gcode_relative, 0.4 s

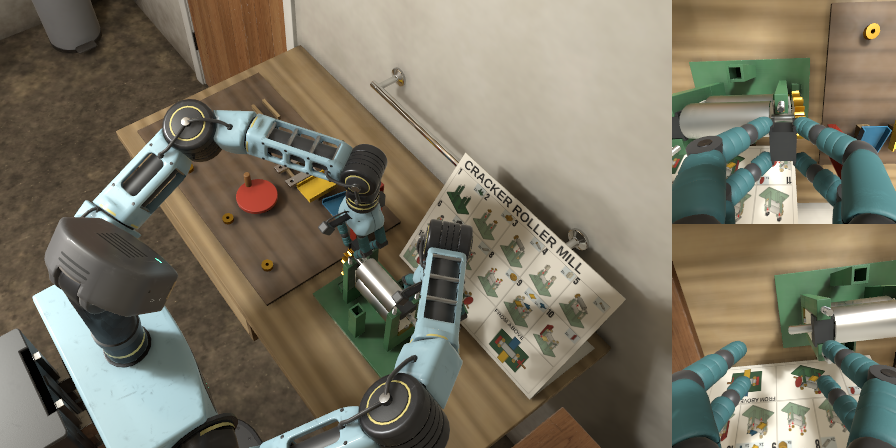R 537 -143 1037, 0 1 -100, 8 100 1, 66, tips 19 -41 131, 19 41 131, -19 40 131, -19 -40 131. L 518 50 1033, -1 0 -100, 2 100 0, 17, tips 19 16 130, 19 -18 131, -19 -17 131, -19 16 130. Base. Camera 75 -507 2119, 32 47 -82, 82 -58 -1

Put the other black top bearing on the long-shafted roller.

T1 G91 G1 X-0.3 Y0.5 Z0.2 A0.0 B0.0 C0.0 S65.2
T2 G91 G1 X0.1 Y-0.1 Z-0.5 A0.0 B0.0 C0.4 S2.2
